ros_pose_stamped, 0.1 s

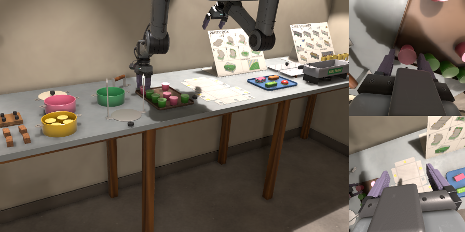R 490 -246 1138, 56 0 -83, 0 -100 0, 94. L 435 178 841, 0 0 -100, -94 -33 0, 58. Base. Camera -1246 771 1469, 83 -39 -41, -40 -91 4
right_pose: {position: {x: 0.4904, y: -0.2461, z: 1.1379}, orientation: {x: -0.956, y: -0.001, z: -0.294, w: 0.000}}
right_gripper: {position: 0.0940}
left_pose: {position: {x: 0.4354, y: 0.1782, z: 0.8410}, orientation: {x: 0.816, y: -0.578, z: 0.001, w: 0.002}}
left_gripper: {position: 0.0583}
base: {forward: 0.0000, left: 0.0000, turn_left: 0.000}

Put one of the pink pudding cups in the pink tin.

right_pose: {position: {x: 0.4905, y: -0.2461, z: 1.1380}, orientation: {x: -0.956, y: -0.001, z: -0.294, w: 0.000}}
left_pose: {position: {x: 0.4360, y: 0.1780, z: 0.8412}, orientation: {x: 0.816, y: -0.577, z: 0.001, w: 0.001}}
left_gripper: {position: 0.0422}
base: {forward: -0.0002, left: 0.0000, turn_left: 0.000}
